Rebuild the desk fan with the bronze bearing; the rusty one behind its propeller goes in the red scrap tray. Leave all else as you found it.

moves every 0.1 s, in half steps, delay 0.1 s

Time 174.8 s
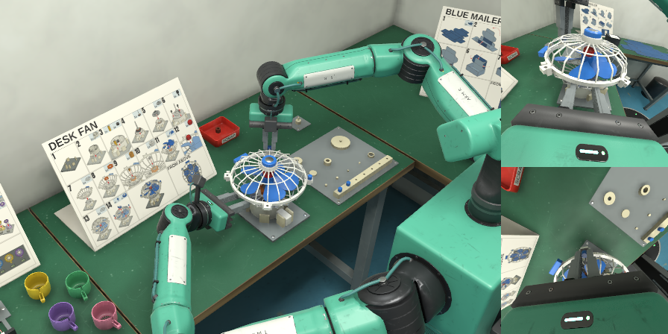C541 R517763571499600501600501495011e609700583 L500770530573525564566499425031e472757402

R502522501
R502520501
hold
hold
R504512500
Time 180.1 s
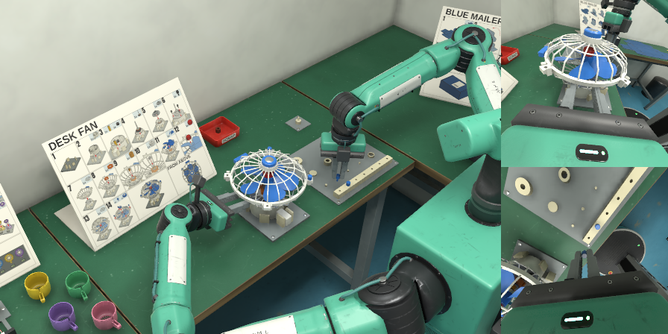C541 R561772555499600500600501495010e644699596 L500770530573525564566500425031e472758402

R446412457e444456469
R442424453e436462466
R433434447
R427452440
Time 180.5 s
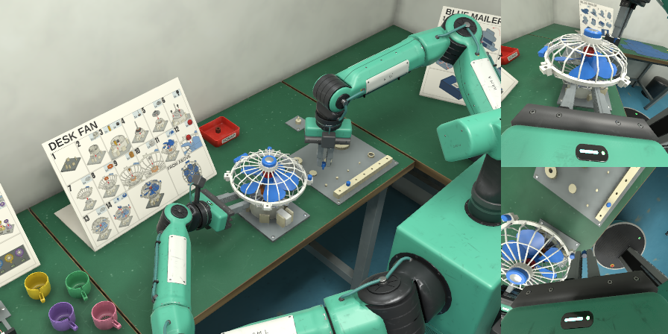C541 R549754545500600500600500495010e633689589 L500770530573525564566500425031e472758402

R420466435
R419480433
R417490432
R419502435
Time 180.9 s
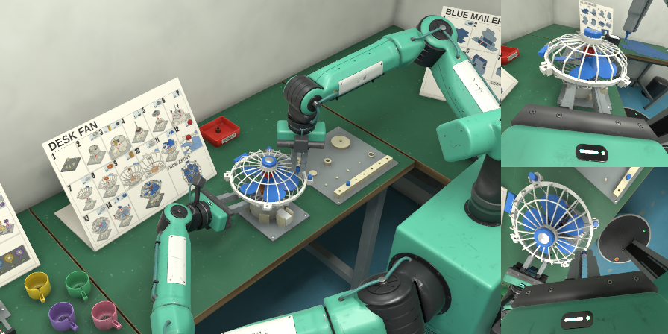C541 R530748531500600500600500495010e613685578 L500770530573525564566500425031e472758402

R422512436
R442534453
R463550470
R486544488
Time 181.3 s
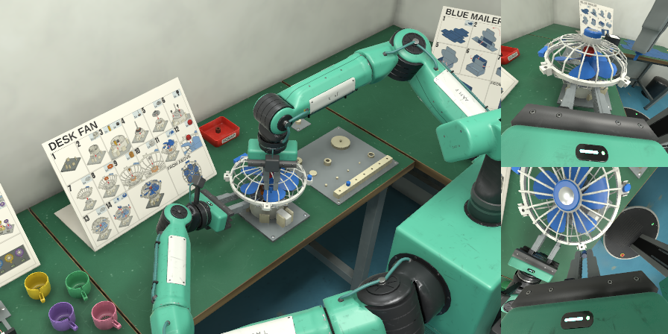C541 R515753519500600500600500495010e596687566 L499770530573525564566500425031e472758402

R499530497
R502514501
hold
R503500499
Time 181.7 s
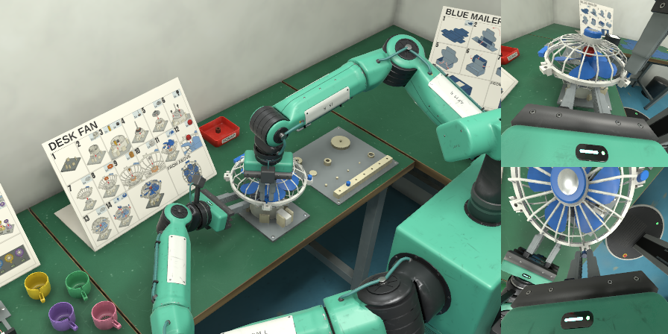C541 R513759518499600500600501495010e593691566 L500770530573525564566500425031e472758402

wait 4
R504498502
hold
hold
R504498500
hold
hold
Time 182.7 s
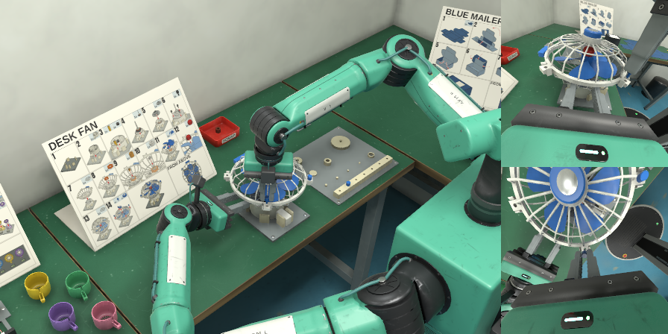C541 R514759518499600500600501495010e593691566 L500770530573525564566500425031e472758402

hold
R504500500
R506502500
R504506500
R503508499
R503508499
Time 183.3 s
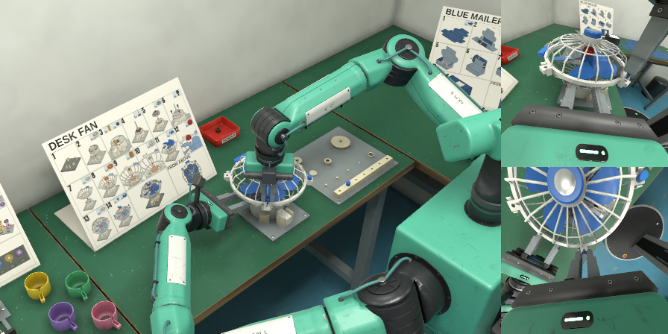C541 R514760518499600500600501495010e593691566 L500770530573525564566500425031e472758402

R503508499
R503508499
R504508500
R504510500
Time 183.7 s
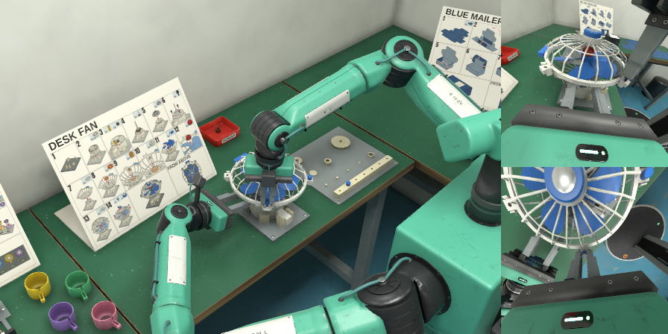C541 R514762518499600500600501495010e592692566 L500770530573525564566500425031e472758402

R504512500
R504514500
R505516498
R504518500
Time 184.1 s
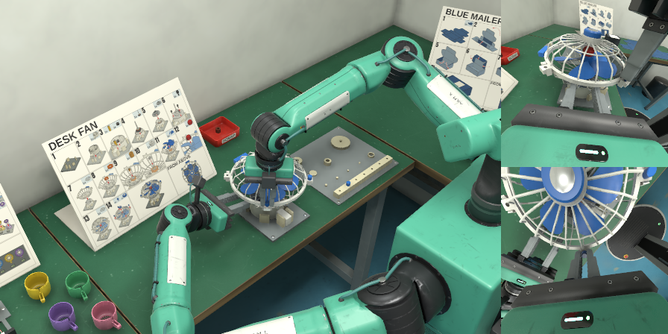C541 R514763518499600500600501495010e592692566 L500770530573525564566500425031e472758402

R504518500
hold
R504514500
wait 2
R504506500
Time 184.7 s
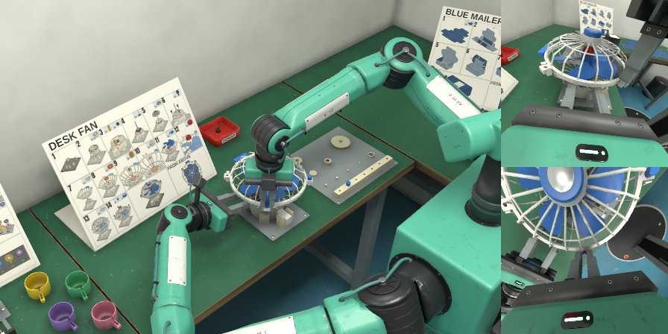C541 R514764518499600501600501495010e592693566 L500771530573525564566500425031e472758402

R504500500498500499512
hold
hold
hold
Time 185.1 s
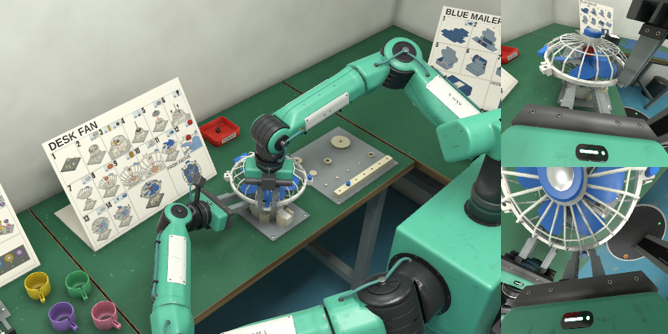C541 R514764518499600500600501495022e592693567 L500770530573525564566500425031e472757402

R504496500
R504480500500498500500
R507462503500496500500
R523448518500484500500
R544444535500468500500
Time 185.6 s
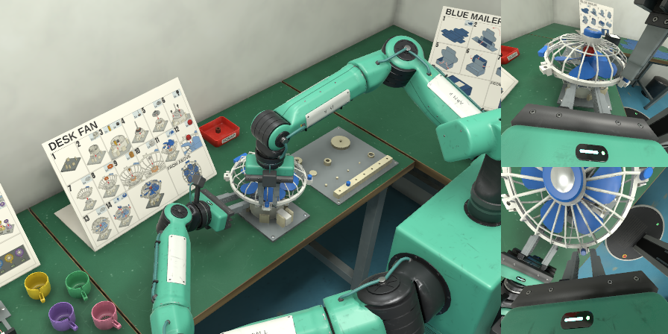C541 R514760518499600500600501496022e593691567 L500770530573525564566500425031e472757402

R562460549500456500500
R572482557500448500500
R576496559500444500500e570512556
R577504559500442500500e573516553
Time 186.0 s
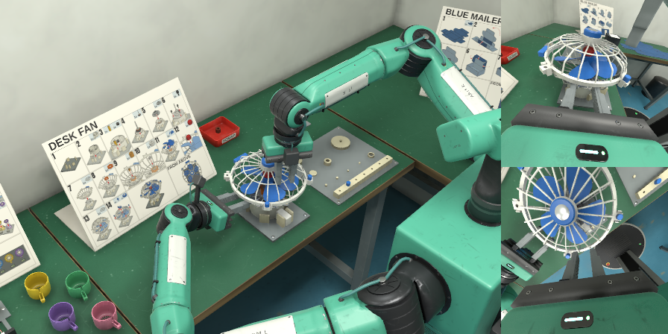C541 R526752528499600500596501527022e606690577 L500770530573525564566500425031e472757402

R577512559501442498500
R577520561501442498500
R577530561500442500500
R576540559500444500500
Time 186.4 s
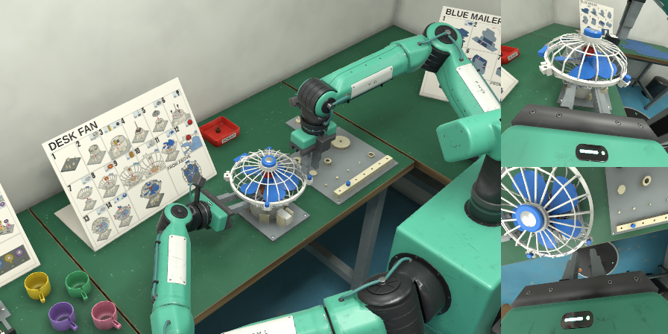C541 R543755541500600500575500566022e623695588 L500770530573525564566500425031e472758402

R574550556500446500500
R571558555500448500500
R567564553503450499500e573548527
R565566552503450499500e572542520
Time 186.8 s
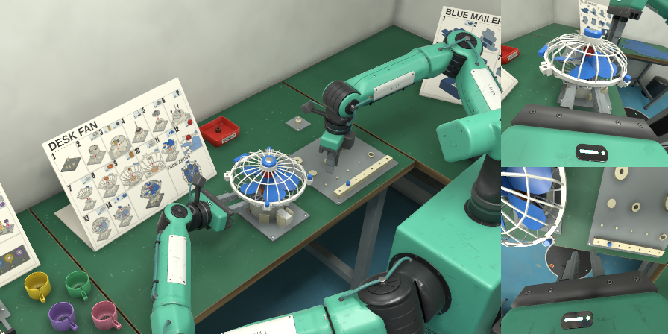C541 R559766554499600499541501591022e641706598 L500770530573525564566500425031e472758402

R559566546500456500500
R550562537500464500500
R530552521500478500500
R512536507500492500500
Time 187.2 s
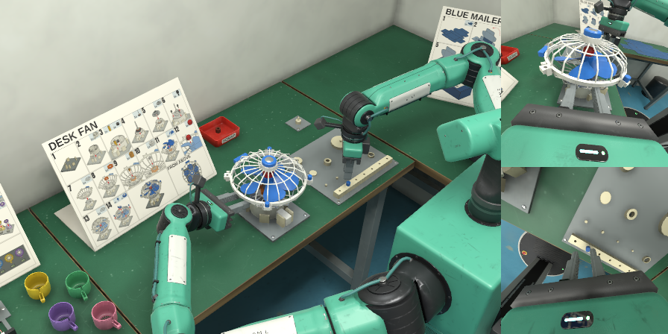C541 R572781564499600500509500600022e656715601 L500770530573525564566500425031e472758402

R502518501
hold
hold
hold
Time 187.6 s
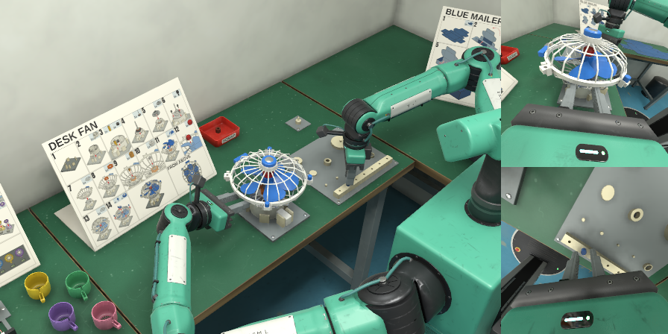C541 R573786565500600500505500600022e658718602 L500770530573525564566500425031e472758402

hold
hold
hold
R501498498
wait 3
R501506498
R500510496
R502512496
